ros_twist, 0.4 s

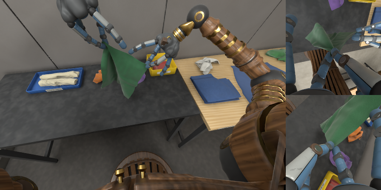R 578 -126 265, 0 68 -73, 100 -4 -3, 0, tips 0 -11 182, 116 0 177, 0 7 182, -115 0 177. L 572 70 406, 0 -33 -94, 71 -66 24, 0, tips 0 4 181, 115 0 177, 1 -11 183, -115 0 177. Base. Head -10 54. Camera 109 -13 648, 58 -10 -81, -17 -99 0

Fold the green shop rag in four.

right_twist: {linear: {x: 0.029, y: -0.119, z: 0.028}, angular: {x: -0.45, y: 0.01, z: -0.08}}
right_gripper: {position: 0.000}
right_thumb: {thumb_x: 0.000, thumb_y: 0.000, thumb_z: 0.000}
right_index: {index_x: 0.000, index_y: 0.000, index_z: 0.000}
right_middle: {middle_x: 0.000, middle_y: 0.000, middle_z: 0.000}
right_ring: {ring_x: 0.000, ring_y: 0.000, ring_z: 0.000}
left_twist: {linear: {x: 0.025, y: -0.057, z: -0.046}, angular: {x: 0.00, y: 0.22, z: 0.60}}
left_gripper: {position: 0.000}
left_thumb: {thumb_x: 0.000, thumb_y: 0.000, thumb_z: 0.000}
left_index: {index_x: 0.000, index_y: 0.000, index_z: 0.000}
left_middle: {middle_x: 0.000, middle_y: 0.000, middle_z: 0.000}
left_ring: {ring_x: 0.000, ring_y: 0.000, ring_z: 0.000}
cmd_vel: {linear: {x: 0.000, y: 0.000}, angular: {z: 0.000}}
head: {pan: 0.00, tilt: 0.00}
